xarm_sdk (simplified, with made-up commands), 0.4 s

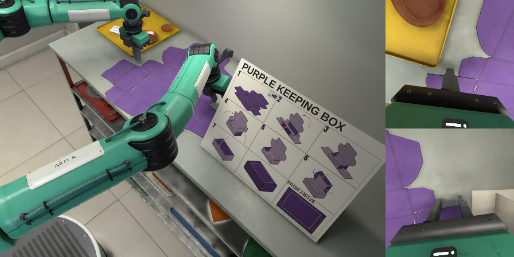R 847 -204 32, 28 -17 -95, 15 -96 22, 42. L 788 185 24, -2 0 -100, 15 -99 0, 0. Base. Camera 267 -668 802, 43 45 -78, 72 -69 0
right.set_servo_cartesian([846.7, -203.8, 32.0, 166.9, -13.8, 12.1])
right.set_gripper_position(323)
left.set_servo_cartesian([788.3, 185.0, 23.7, -179.9, 0.9, 8.8])
left.set_gripper_position(0)
base.move(0.0, 0.0, 0.0)

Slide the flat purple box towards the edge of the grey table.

right.set_servo_cartesian([836.1, -204.0, 13.2, 167.4, -13.5, 11.1])
left.set_servo_cartesian([779.3, 186.3, 6.0, -180.0, 0.7, 8.3])
base.move(0.2, 0.1, 0.0)
